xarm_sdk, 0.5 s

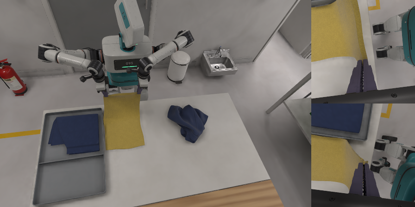R 343 -175 202, -5 10 -99, -100 1 5, 3. L 346 36 201, -5 -10 -99, -100 1 5, 3. Base. Camera 1085 -119 1194, -53 20 -83, 21 97 11
right.set_servo_cartesian([342.7, -175.4, 202.4, 177.1, 5.8, -91.1])
right.set_gripper_position(20)
left.set_servo_cartesian([346.1, 35.9, 201.5, 177.2, -5.5, -90.2])
left.set_gripper_position(20)
base.move(0.0, 0.0, 0.0)

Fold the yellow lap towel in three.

right.set_servo_cartesian([348.7, -183.9, 149.4, 169.8, 5.7, -92.8])
right.set_gripper_position(0)
left.set_servo_cartesian([356.7, 27.0, 148.4, 170.0, -5.7, -90.5])
left.set_gripper_position(1)
